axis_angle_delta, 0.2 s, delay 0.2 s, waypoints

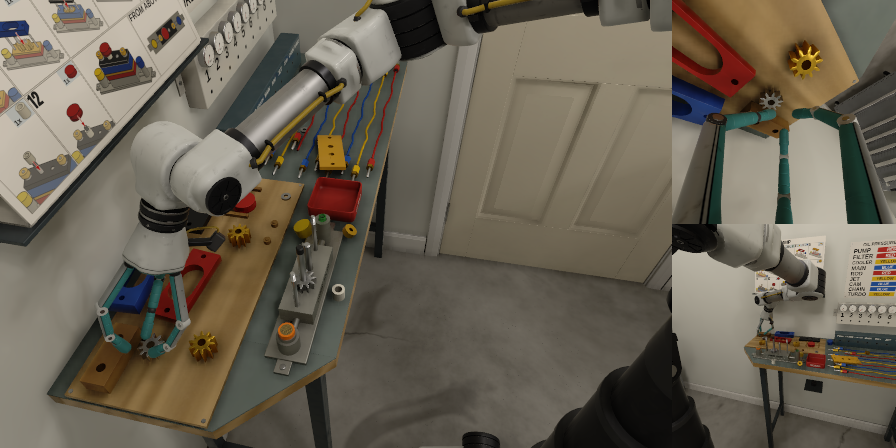R 683 19 53, 24 41 -88, -30 90 33, 29, tips 0 -21 199, 18 10 199, -18 10 198. Base. Camera 314 303 663, 17 -67 -72, -98 -21 -3

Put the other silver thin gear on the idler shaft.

position: 0.0 0.0 -0.5; rotation: -0.84 -0.02 0.54 0.2; gripper: 3.1; thumb: 0.0 -0.1 0.1; index: 0.1 0.0 0.1; middle: -0.1 0.0 0.1
base: 0.0 -0.1 0.0
